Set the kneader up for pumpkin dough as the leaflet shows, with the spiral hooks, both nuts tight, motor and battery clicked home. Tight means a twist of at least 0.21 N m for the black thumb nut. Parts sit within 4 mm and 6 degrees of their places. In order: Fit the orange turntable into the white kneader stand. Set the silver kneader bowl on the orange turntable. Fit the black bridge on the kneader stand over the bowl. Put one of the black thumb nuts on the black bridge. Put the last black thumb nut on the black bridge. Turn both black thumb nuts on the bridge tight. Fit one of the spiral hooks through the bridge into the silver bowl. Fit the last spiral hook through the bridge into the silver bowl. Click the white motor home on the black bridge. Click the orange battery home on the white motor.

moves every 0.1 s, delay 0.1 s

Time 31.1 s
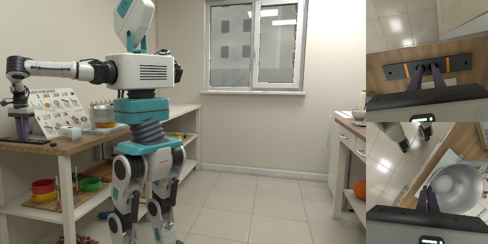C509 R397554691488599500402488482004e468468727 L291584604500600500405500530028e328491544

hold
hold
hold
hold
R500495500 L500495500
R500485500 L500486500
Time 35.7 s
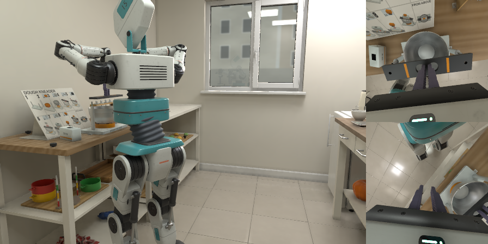C509 R432534684500600500402500482026e494460725 L379533686501600499530500595008e345467619

L489504504
L494502502
hold
hold
hold
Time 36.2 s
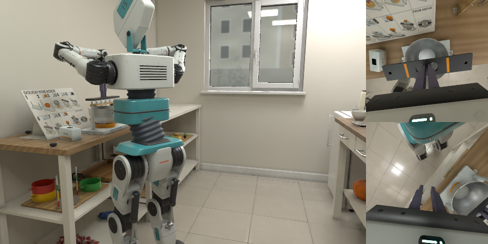C509 R432534684500600500402500482026e494460725 L374535687501600500530500595008e344469619

hold
L501500500
L501501500500500499500
L501505500
L500509500
L500512500
L500513500
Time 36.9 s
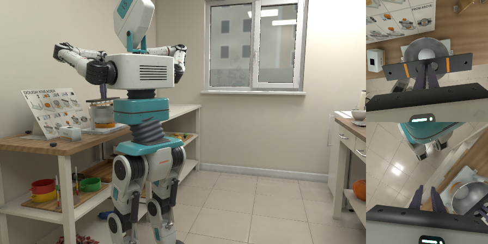C509 R432534684500600500402500482026e494460725 L374537687501600500530500595008e343470619

L500512500
L500510500
L500506500
hold
hold
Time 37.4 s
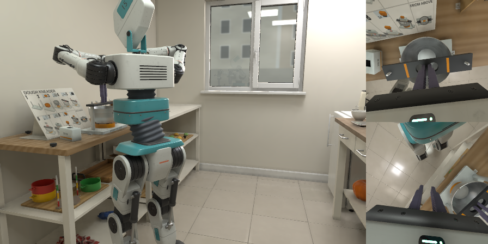C509 R432534684500600500402500482026e494460724 L374543688501600500530500595008e343473619

hold
L500499500500500500536
hold
hold
hold
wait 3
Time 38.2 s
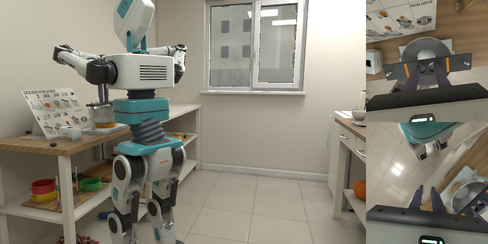C509 R432534684500600500402500482026e494460724 L374543688501600500530500595044e343473619

hold
L500495500
L500484500
L492476495502503500500
L477473487505507501500
L463474480509511501500
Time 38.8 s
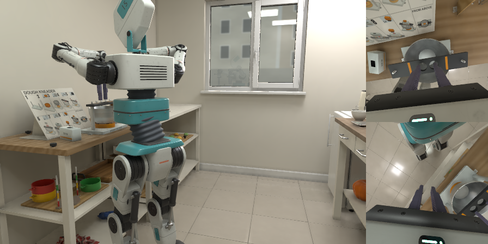C509 R432534684500600500402500482026e494460725 L371535686501600502533498594044e342470617

L453478476512514502500e471497443
L448482473513516503500e472504437
L448482472513516504500e477509436
L448482472513516504500e483514437
L447482473513516505500e490514439
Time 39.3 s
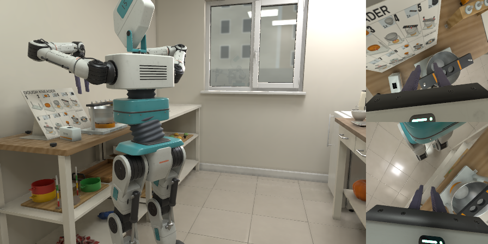C509 R431534684500600500402500482026e494460725 L345524672500597525558479579044e328471587

L447483472513515506500
L448481472513514507500
L448481472513514508500
L447481472513515509500
L447483472512514510500
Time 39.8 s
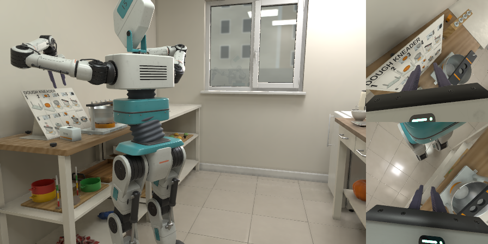C509 R432534684500600500402500482026e494460725 L316513657499587549580471552044e326480556

L447484472513513511500
L447488471513513511500
L446492471513513512500
L445495471513512513500
L445496471514512514500
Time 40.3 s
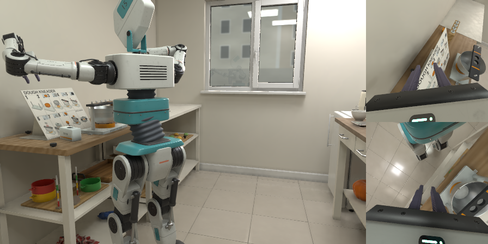C509 R432534684500600500402500482026e494460725 L287507641498572570595479524044e330488540

L447503472513511514500e502506496
L450515474512509514500e501506499
L462531481510507512500
L479549492506504507500
L492560501502501503500
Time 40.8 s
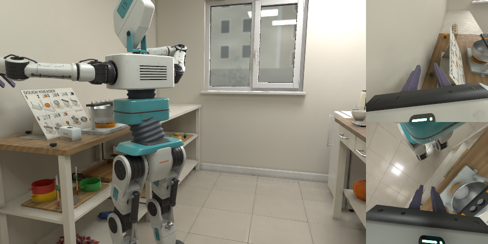C509 R432534684500600500402500482026e494460725 L262516628497554584600498504044e330493539

L499563504
L502563505
L502563506
L502563506
L501561505
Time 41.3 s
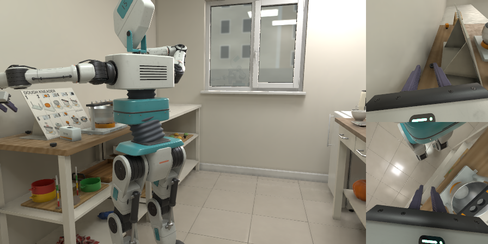C509 R432534684500600500402500482026e494460725 L262550631497553585600500504044e330502539

L501552505
L501538504
L501522502
hold
L500501500
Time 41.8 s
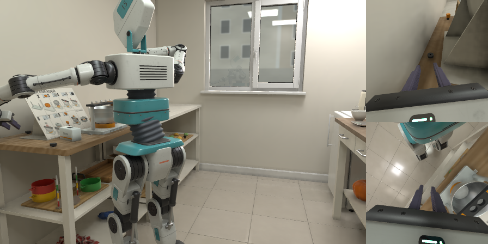C509 R431534684500600500402500482026e494460725 L262571633497553585600500504044e329512545

hold
hold
L502501510e497497505
L503502521
L504503533500500501500
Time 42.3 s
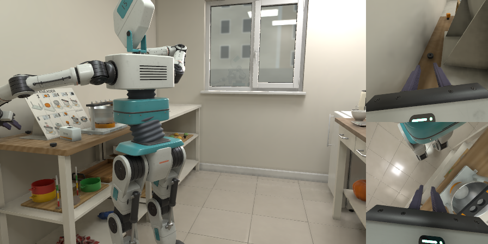C509 R432534683500600500402500482026e494460725 L263572635497553585600500504044e328511546

L506505540
L507506543
L506506542
L504509531
L502513519
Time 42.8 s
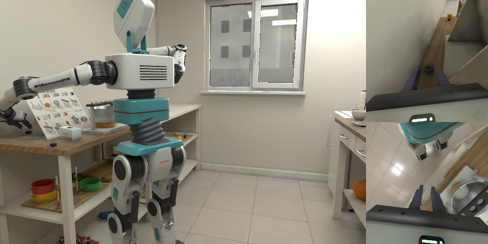C509 R432534684500600500402500482026e494460725 L266575657497553585600500504044e326514557

L501516508
L500515502
L500510500
hold
L500501500499500500500
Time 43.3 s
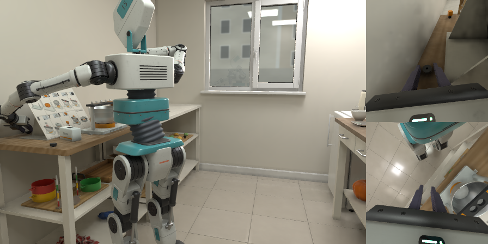C509 R431534684500600500402500482026e494460725 L266581660496553585600500504044e326518563

L500500499
hold
L500500500500500500460
L500500500500500500460
L500500500500500500460
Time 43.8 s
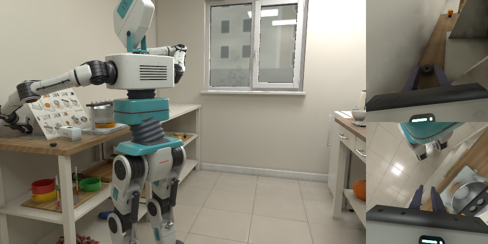C509 R432534684500600500402500482026e494460724 L266582660496554584600500504043e326518563

L500500500500500500467
L499498500
L499491499
L500484497
L498483485
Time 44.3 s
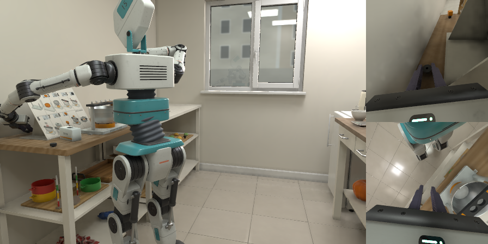C509 R431534684500600500402500482026e494460725 L266579660496554584600500504029e326517562

L496488471
L494490460
L494490456
L494485456
L495477462
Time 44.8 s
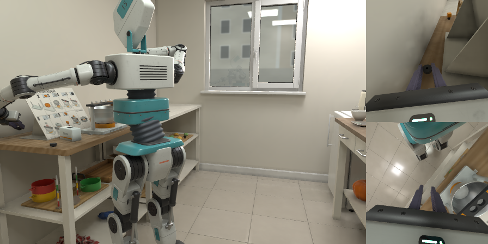C509 R432534684500600500402500482026e494460725 L263572641496554584600500504029e327512550

L496461474
L497448485
L498441491
L499438494e503479490
L499437495e502479493
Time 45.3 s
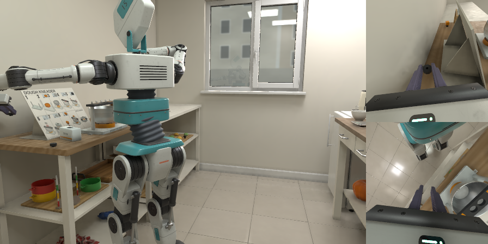C509 R432534684500600500402500482026e494460725 L261547630496554584600500504029e330503539

L498437495e500483498
L500438496
L504439499500502500500
L519450511498505501500
L535464524496509501500
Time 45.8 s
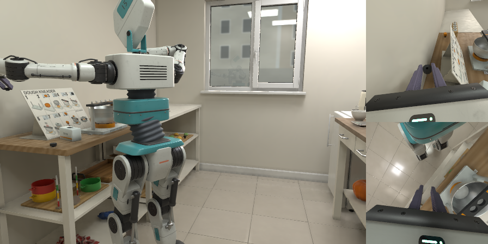C509 R432534684500600500402500482026e494460725 L263513629498554584600501502029e330494539

L545482534495512501500
L550497538495513501500
L552503539496514501500
L552504539497515500500
L552505539497515500500e493495520
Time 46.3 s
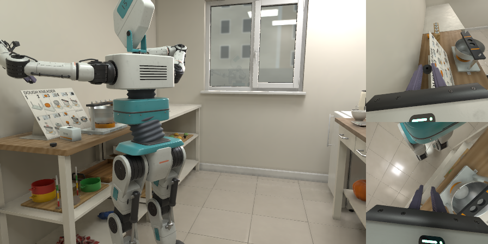C509 R432534684500600500402500482026e494460725 L288507648515562577598502479029e328491544

L552507539497514500500e493495522
L552509538498514499500e494499522
L551512538499514499500e494500525
L550513538500514499500
L551513538501514499500
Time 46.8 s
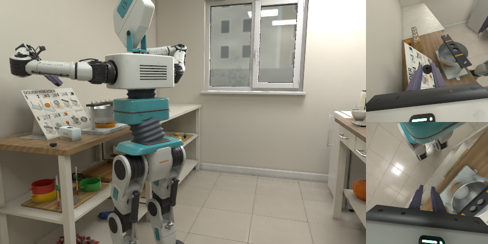C509 R432534684500600500402500482026e494460725 L317512669535565568589500454029e324489556

L551513538501514498500
L550513538501514498500
L550513537502514498500e500504539
L550512537503513497500
L550512538503513497500
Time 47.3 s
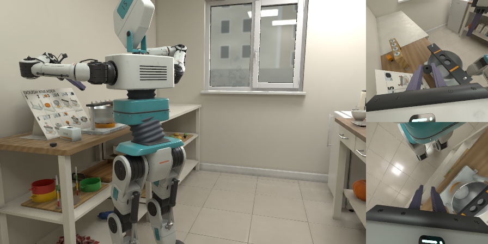C509 R432534684500600500402500482026e494460724 L345519690554562557573499432029e322492577

L550512538504513497500
L549512537505512496500
L545512533504511496500
L530515522503507498500
L514517511502503499500
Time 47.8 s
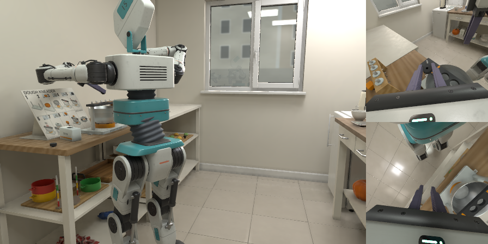C509 R432534684500600500402500482026e494460724 L371526709570554546555499416029e328499602

L504511503
L500504500
hold
hold
L506501504
L513502509
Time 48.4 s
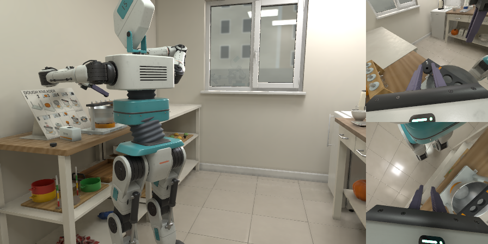C509 R432534684500600500402500482026e494460724 L373530710571553546554500416029e330502605

L519503513
L520504514
L518504512e506496512
L515503510e505497509
L509501506
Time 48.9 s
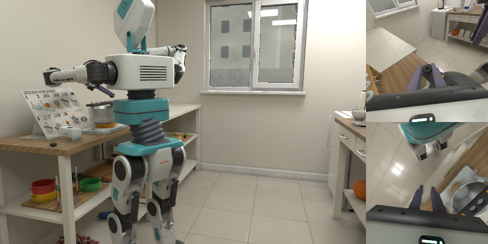C509 R432534684500600500402500482026e494460724 L382532717571553545554500416029e333502611

hold
hold
hold
hold
L501502499500501500500
L501505499
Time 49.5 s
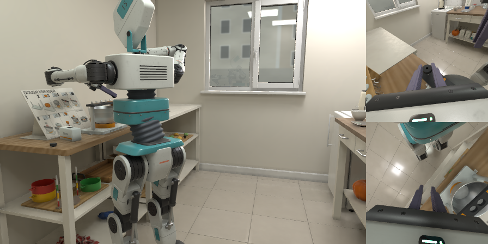C509 R432534684500600500402500482026e494460724 L385532718571553546554500416029e333502612

L500507500
L500508500
L500509500
hold
hold
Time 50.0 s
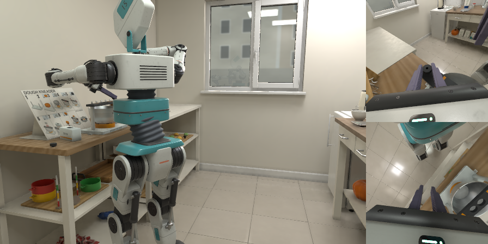C509 R432534684500600500402500482026e494460724 L385535718572553545553500415029e334504612

hold
L499501499500500500511
hold
hold
hold
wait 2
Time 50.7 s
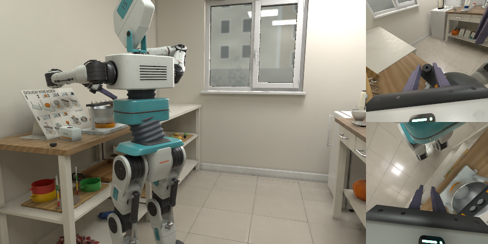C509 R431534684500600500402500482026e494460724 L385536718572553545553500415040e334504612

L501496501
L500490501
L500483500
L500476500
L500475500
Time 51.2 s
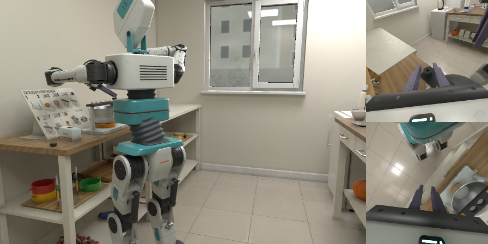C509 R432534684500600500402500482026e494460724 L385531718572553545553500415040e334502612

L501480500
L501488499
hold
hold
hold
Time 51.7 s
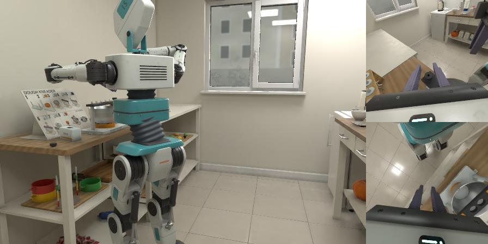C509 R432534684500600500402500482026e494460724 L385523718572553545553500415040e334497613

B499500498
B499500491
B499500481
L501500501 B498500470
B497500461
R501500500 B496500452
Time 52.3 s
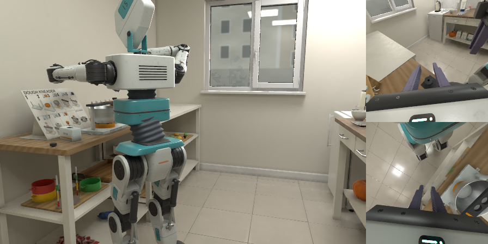C509 R436534684500600500401500487026e500460722 L391524721574553541549500413040e335498619

B496500445
R501500500 L501500501 B495500438
B495501432
B495501427
B495500423
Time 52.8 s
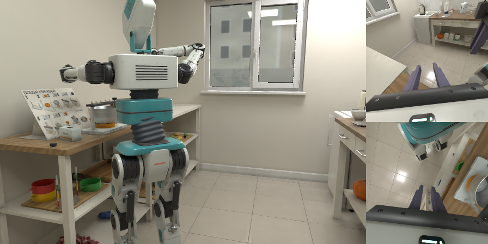C509 R455534684500600500400500509026e526460706 L420524730581553524528500404040e342498642

L500500500 B494500421
R501500500 B494501421
R500500499500501500500 B494501422
B494500423
R500500500500500500500 B495500426
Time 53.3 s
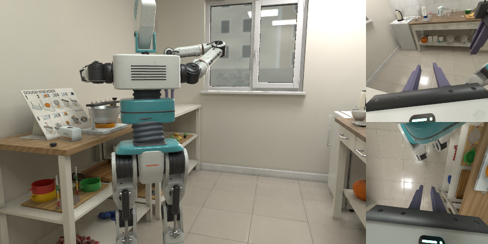C509 R480534676500600500408500539026e555460677 L460523731585553499499500400040e360498671

B495500431
B495500436
B496500443
B497501450
L499500501 B497501459
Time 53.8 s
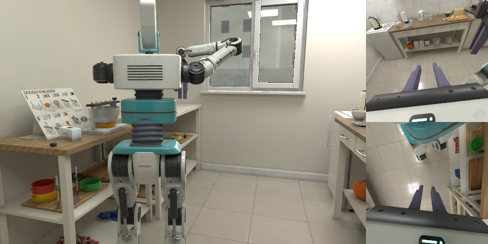C509 R499534665500600500421500561026e572460646 L493523722582553478473500404040e381497690

R499500501 B497500468
B498500478
L499500500 B499500488
R499500501 L498500501 B502500496
B509500499
